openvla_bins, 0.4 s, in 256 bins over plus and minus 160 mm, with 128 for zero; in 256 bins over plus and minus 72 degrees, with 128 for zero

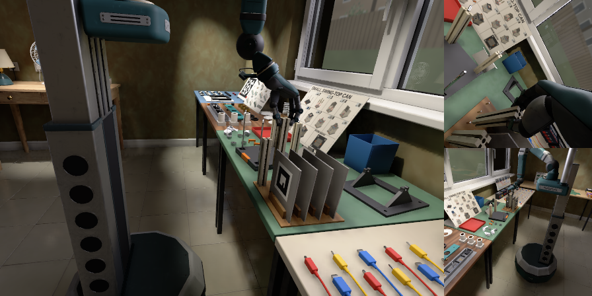R 187 -80 698, 2 100 10, 97 -4 24, 18, tips 15 30 124, 23 63 125, 7 64 125. Base. Camera 1095, 5 -93 -36

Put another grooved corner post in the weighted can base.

125 62 125 128 123 125 10 128 128 128 128 128 128 128 128 128 128 128 128
